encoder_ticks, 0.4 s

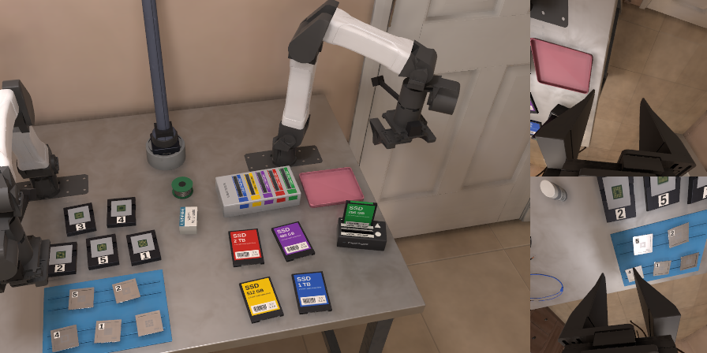R joints -1 24 73 81 87 1, 400 -295 128, 2 5 -100, 3 100 5, 46. L joints -59 2 101 77 89 -56, 163 535 124, 1 -3 -100, -5 100 -3, 75. Camera 1187 -56 1109, -68 19 -71, 22 97 4
2040,2323,2883,2974,3039,2058,46,1377,2076,3202,2926,3058,1412,75

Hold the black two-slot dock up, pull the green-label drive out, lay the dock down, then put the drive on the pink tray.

2079,2288,2902,2927,2952,2009,46,1433,2149,3146,2926,3061,1581,75
